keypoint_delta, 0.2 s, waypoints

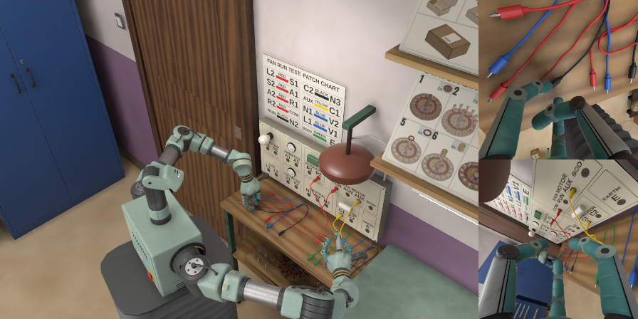R 262 1341 1159, 4 0 100, 0 100 0, 39, tips 0 -28 146, 24 14 146, -24 14 147. L -29 1516 1535, 21 97 -13, 83 -25 -49, 29, tips 0 -28 102, 17 -10 146, -17 -10 146. Base. Camera 1551, -4 63 78, 100 7 0

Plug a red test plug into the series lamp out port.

R500500500500495500500504500t500500500i500500500m500499499 L510479457508503536486501506i500500500m500500500 B500500500
